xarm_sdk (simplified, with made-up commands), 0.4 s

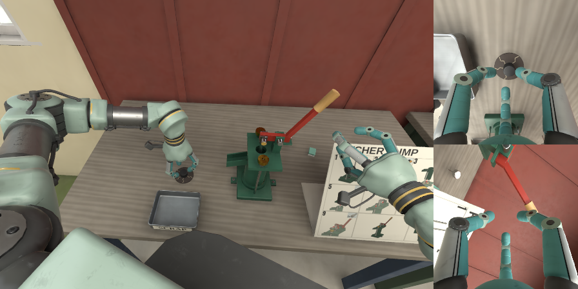R 532 -88 315, 77 63 -12, 9 8 99, 46, tips 0 -31 147, 27 15 146, -27 16 146. L 437 341 58, 0 0 -100, 61 79 0, 40, tips 0 28 147, 24 -14 146, -24 -14 146. Base. Head 26 48. Camera 97 36 675, 60 29 -75, 44 -90 0
right.set_servo_cartesian([531.6, -88.1, 314.8, 96.8, 0.1, 129.3])
right.set_gripper_position(276)
right.move_thumb(0.0, -31.0, 146.9)
right.move_index(27.0, 15.3, 146.2)
right.move_middle(-26.8, 15.5, 146.4)
left.set_servo_cartesian([436.6, 340.8, 57.6, -180.0, 0.2, 142.3])
left.set_gripper_position(238)
left.move_thumb(0.0, 28.2, 146.8)
left.move_index(23.8, -13.8, 146.4)
left.move_middle(-24.2, -14.1, 146.2)
base.move(0.0, 0.0, 0.0)
head.move(26.0, 48.0)

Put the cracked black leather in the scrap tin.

right.set_servo_cartesian([531.5, -88.2, 314.8, 96.8, 0.1, 129.3])
right.set_gripper_position(278)
right.move_thumb(0.0, -31.0, 147.0)
right.move_index(27.0, 15.2, 146.2)
right.move_middle(-26.9, 15.5, 146.6)
left.set_servo_cartesian([436.1, 346.4, 51.8, -179.9, 0.1, 142.3])
left.set_gripper_position(240)
left.move_thumb(0.0, 28.4, 146.9)
left.move_index(24.4, -14.3, 146.5)
left.move_middle(-24.5, -14.2, 146.3)
base.move(0.1, 0.0, 0.0)
